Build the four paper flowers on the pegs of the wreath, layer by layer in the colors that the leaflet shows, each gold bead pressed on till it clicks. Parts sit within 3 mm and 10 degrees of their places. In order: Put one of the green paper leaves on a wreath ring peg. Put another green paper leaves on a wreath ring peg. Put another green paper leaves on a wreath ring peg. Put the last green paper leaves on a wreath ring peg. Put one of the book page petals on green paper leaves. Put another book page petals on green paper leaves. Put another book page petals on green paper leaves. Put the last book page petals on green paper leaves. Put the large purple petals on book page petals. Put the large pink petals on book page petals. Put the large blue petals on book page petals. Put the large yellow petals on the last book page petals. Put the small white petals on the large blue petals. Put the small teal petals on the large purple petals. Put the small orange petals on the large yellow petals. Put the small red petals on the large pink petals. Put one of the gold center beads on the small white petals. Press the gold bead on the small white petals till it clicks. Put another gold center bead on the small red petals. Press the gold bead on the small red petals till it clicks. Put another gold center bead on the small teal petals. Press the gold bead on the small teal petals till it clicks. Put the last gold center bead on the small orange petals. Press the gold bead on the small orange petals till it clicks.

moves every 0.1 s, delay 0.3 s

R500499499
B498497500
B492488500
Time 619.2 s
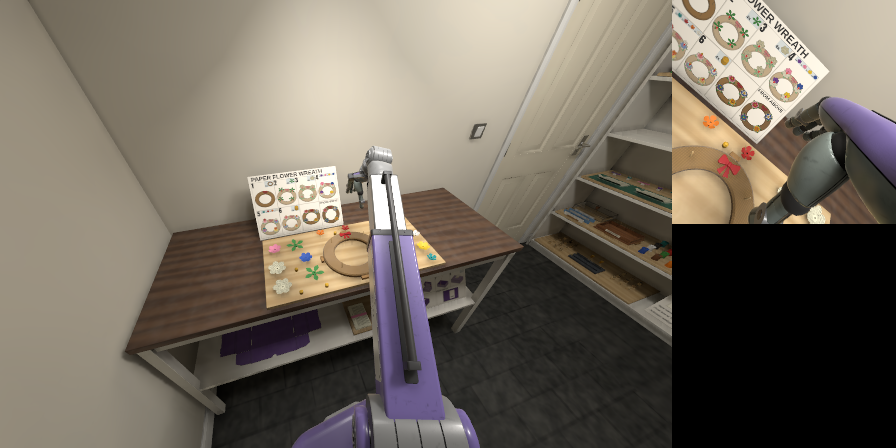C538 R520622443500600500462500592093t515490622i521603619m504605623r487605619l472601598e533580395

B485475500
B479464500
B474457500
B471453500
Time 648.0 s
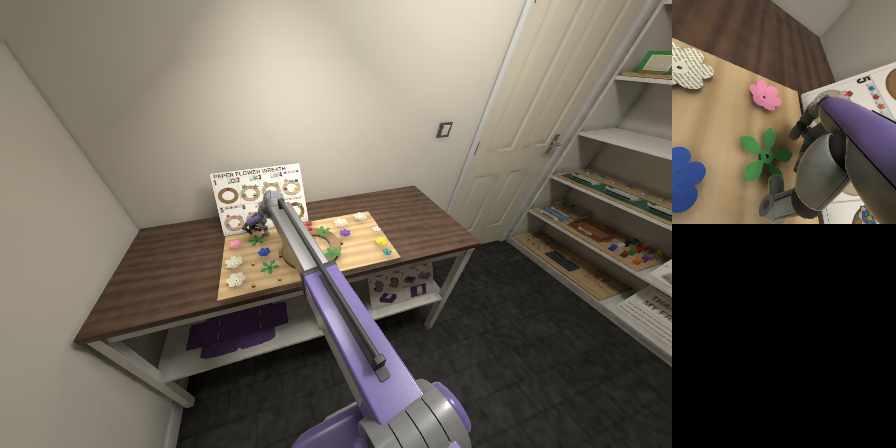C539 R406675445501600500402501518025t516517606i516579605m507536586r491531578l482532570e446625422

hold
R501504500
R501510500
R501513500
R501512499
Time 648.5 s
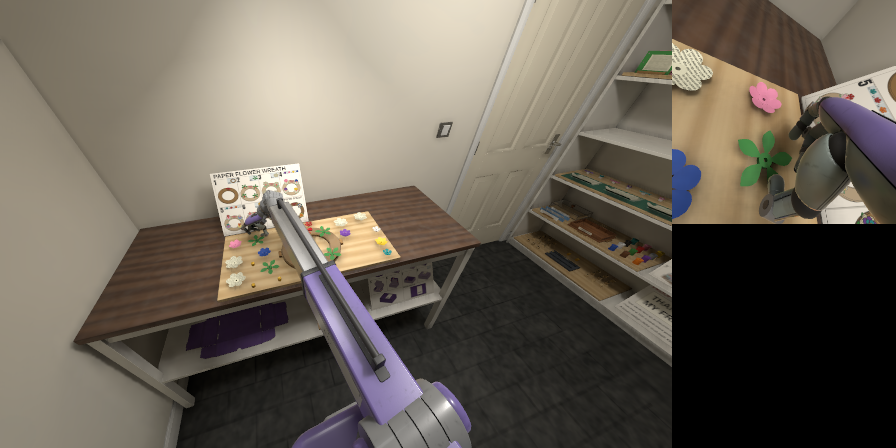C539 R406676445500600500402500517025t516517606i516579605m507536586r491531578l482532570e446626422

R501509499
R501506499
hold
hold
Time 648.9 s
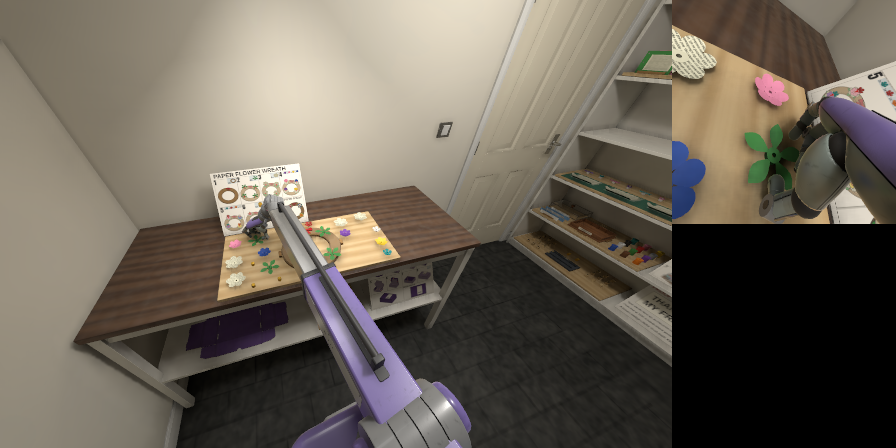C539 R406681445500600499402500517025t516517606i516579605m507536586r491531578l482532570e446630422

hold
hold
hold
R501498500
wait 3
R501499499t500503499i500497500
R501499498t501504498i501495500
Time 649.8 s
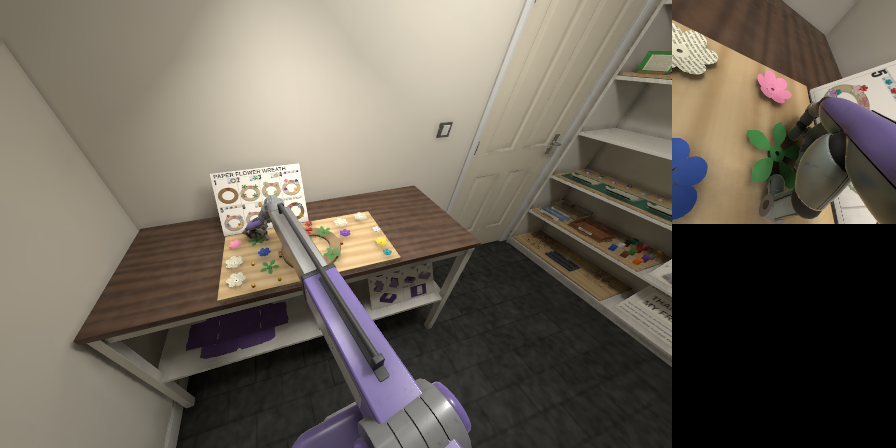C539 R406682445500600500402500517025t516517606i516579605m507536586r491531578l482532570e446631422

Rt501504498
R501498498t501504499i501495500
R501498498t500505499i500495500
Ri500495500
Ri500495500
Rt501502500i501495500
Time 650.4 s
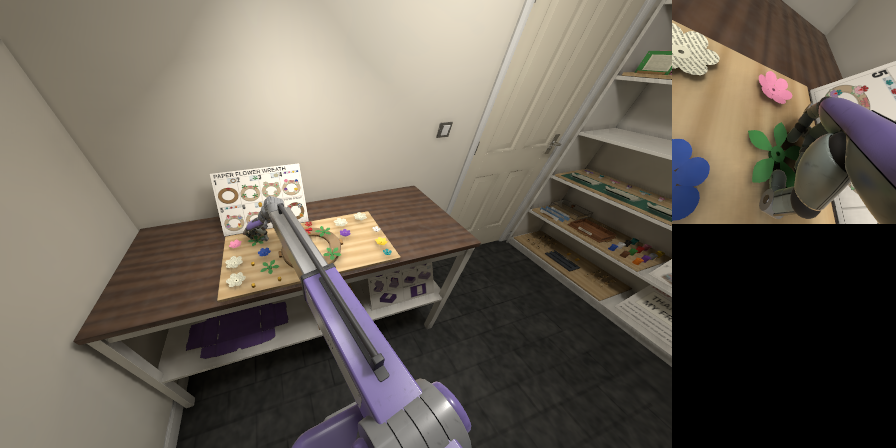C539 R406682445500600500402500517017t517522605i517573605m507536586r491531578l482532570e446631421

Rt501502500i501495499
R501499499t501503500i501495499
Rt500503500i501495499
Rt500503500i501495499
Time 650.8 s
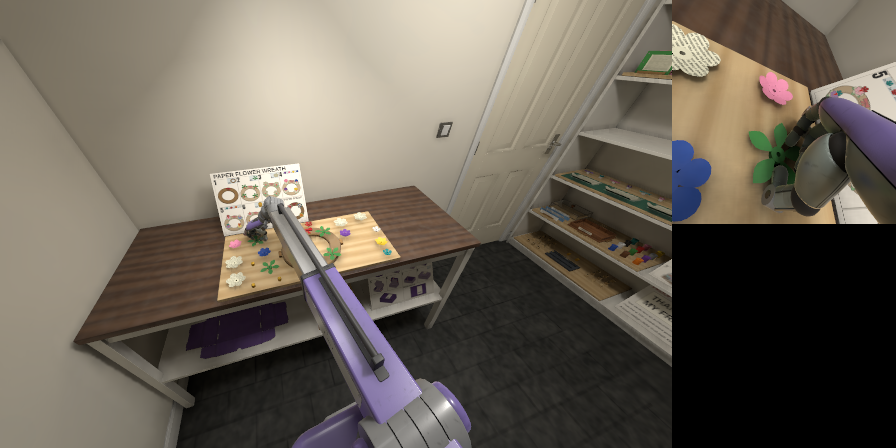C539 R406682444500600500402500517010t517527604i518567605m507536586r491531578l482532570e446631421

Rt500503500i501495499
Rt500503500i500496499
Rt500504500i499500500
Rt500504499
